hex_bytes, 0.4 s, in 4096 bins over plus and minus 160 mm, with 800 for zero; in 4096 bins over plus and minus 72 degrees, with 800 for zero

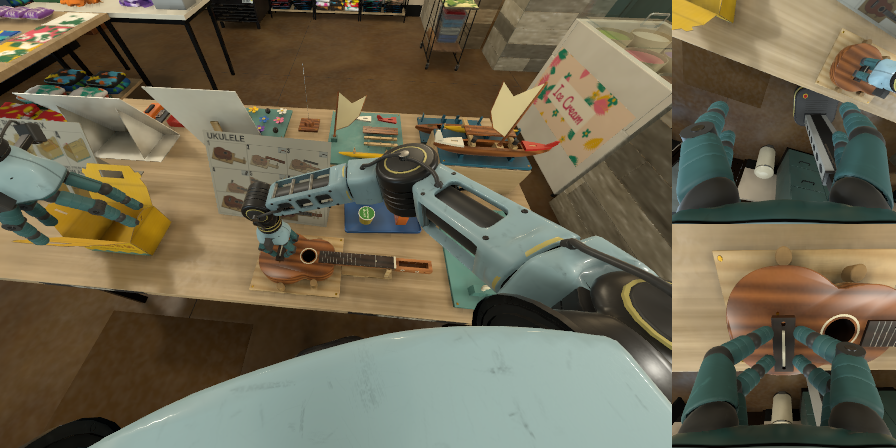R -161 606 293, 0 100 -1, 100 0 -9, 20, tips 19 -18 130, 19 18 130, -19 18 131, -19 -18 131. L -413 315 203, 0 100 0, 97 0 26, 112, tips 19 66 131, 19 -66 131, -19 -66 131, -19 66 131. Base. Head -15 58. Camera 1497, 0 85 53, 100 0 0

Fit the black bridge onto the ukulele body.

8077DD8BC807807800F54800800800800800800800800800800800800800800800800800800000800800800800800800800800800800800800800800800800800
